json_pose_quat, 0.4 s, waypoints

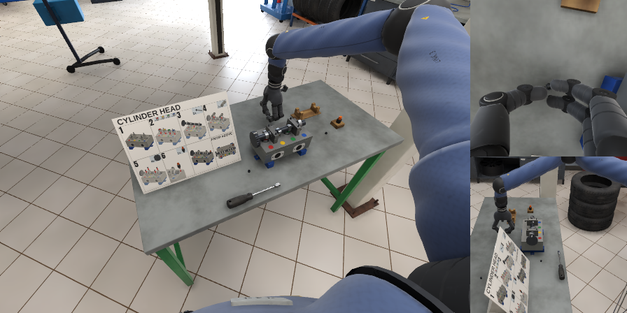R 934 -370 852, 0 0 -100, -95 -31 0, 0, tips 0 -13 158, 15 12 161, -15 7 158. Base. Head -12 49. Camera 136 -23 1539, 64 -13 -76, -21 -98 0
{"arm": {"position": [0.934, -0.370, 0.852], "rotation": [0.001, -0.809, 0.588, -0.002], "gripper": 0.000, "thumb": [0.000, -0.013, 0.158], "index": [0.015, 0.012, 0.161], "middle": [-0.015, 0.007, 0.158]}, "base": [0.000, 0.000, 0.000], "head": [-0.209, 0.855]}

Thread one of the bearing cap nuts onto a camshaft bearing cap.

{"arm": {"position": [0.878, -0.356, 0.925], "rotation": [0.001, -0.933, 0.360, -0.002], "thumb": [0.000, -0.010, 0.156], "index": [0.015, 0.007, 0.158], "middle": [-0.015, 0.008, 0.158]}}
